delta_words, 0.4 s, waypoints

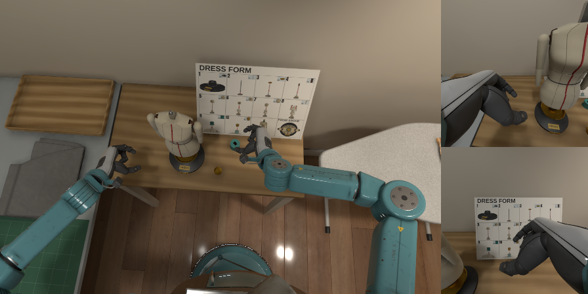R 64 872 326, -58 77 26, 42 1 91, 36, tips 15 11 124, 15 82 125, 6 44 74. L -279 873 261, 53 82 21, 36 0 -93, 25, tips 15 -20 124, 15 -75 126, 6 -44 74. Base. Camera 1095, -1 95 33, 100 1 0

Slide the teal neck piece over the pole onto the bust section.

R right 35 down 125 away 13 tipaway 3 cw 11 tipleft 4t500500500i500500500m500500499 L right 0 close 1t500500500i500500500m500500500
